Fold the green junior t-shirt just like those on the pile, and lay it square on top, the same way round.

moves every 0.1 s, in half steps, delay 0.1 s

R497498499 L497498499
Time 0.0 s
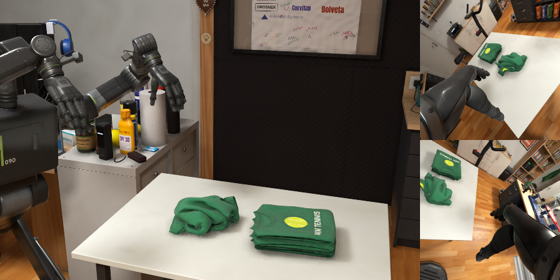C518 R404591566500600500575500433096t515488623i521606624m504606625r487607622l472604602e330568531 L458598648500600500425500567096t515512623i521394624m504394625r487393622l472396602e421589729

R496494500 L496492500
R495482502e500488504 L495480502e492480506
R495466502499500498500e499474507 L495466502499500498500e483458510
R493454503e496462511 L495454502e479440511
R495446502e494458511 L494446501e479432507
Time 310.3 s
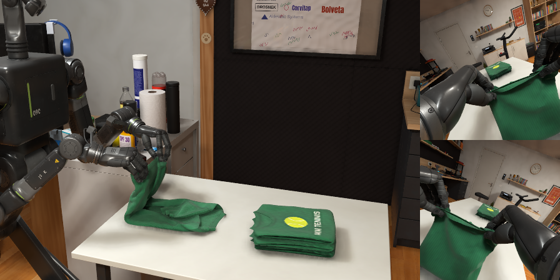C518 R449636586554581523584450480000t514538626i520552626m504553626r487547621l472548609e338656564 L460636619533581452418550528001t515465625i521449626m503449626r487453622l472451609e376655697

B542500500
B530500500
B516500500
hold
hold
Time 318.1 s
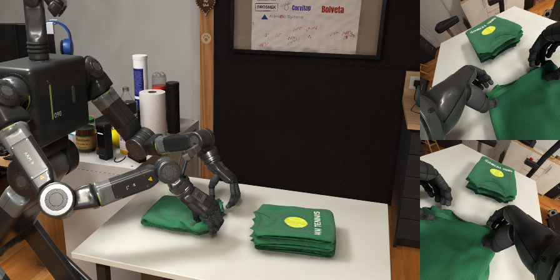C518 R496670571504596529594506468035t515522625i521572626m504572625r487573621l472575610e396636540 L508670604485595474406495533037t515479624i521427625m504427625r487427621l472425609e433642675

R497492499t500494500i500506500m500506500r500506500l500506500 L498490501t500505500i500496500m500495500r500495500l500495500
R498492501t500499500i500501500m500501500r500501500l500501500 L498492501t500503500m500498500r500498500l500498500
R500492500t500494500i500506500m500506500r500506500l500506500 L498492501t500505500i500495500m500496500r500495500l500496500
Rt500498500i500501500m500501500r500501500l500501500 Lt500502500i500498500m500498500r500498500l500498500
R498494501t500493500i500506500m500506500r500506500l500506499 L498494501t500505500i500495500m500495500r500495500l500495500
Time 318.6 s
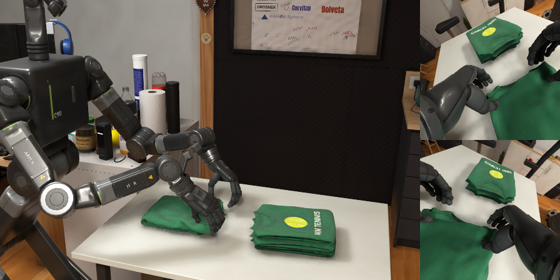C518 R496668571504596529594506468048t515516625i521578626m504578625r487579622l472581610e397636540 L508668604485595474406495533050t515486624i521421625m504421625r487420621l472418610e434641675

Rm500505500
hold
hold
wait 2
R498502501498498501500 L499502498504502498500
R499508503495494502500 L498506496506506499500
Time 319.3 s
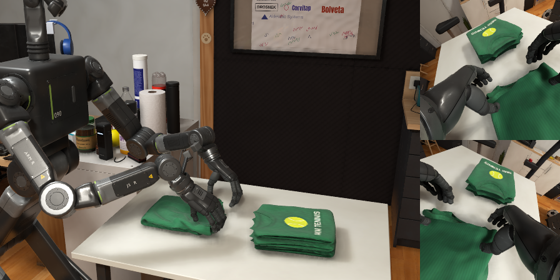C518 R496668571504596529594506468058t515510625i521583626m504583625r487583622l472585609e397636540 L508668604485595474406495533058t514489624i521417625m504417625r487416621l472414610e434641675

R500510504493492503500 L498508495508506499500
R500510504495494502500 L496510495508506499500
R500510504495494502500 L496510495508508499500
R500508504495494502500 L497510497506508499500
R499508503496496502500 L499508498
